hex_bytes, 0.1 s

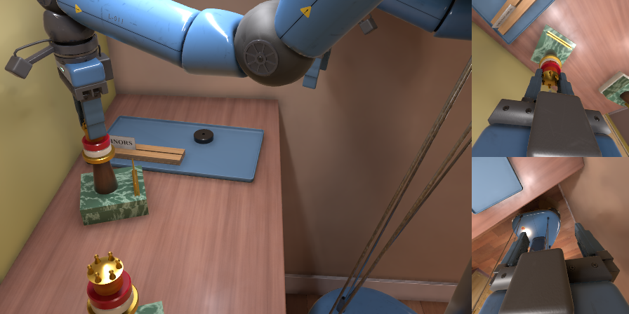R 182 414 900, -8 100 3, 38 0 93, 94. L -239 386 626, 0 100 0, 55 0 -83, 34. Camera 561, 0 58 81, 100 -1 0

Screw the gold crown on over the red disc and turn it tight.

8017FE8008008007FF0008068027F38087F67D583E
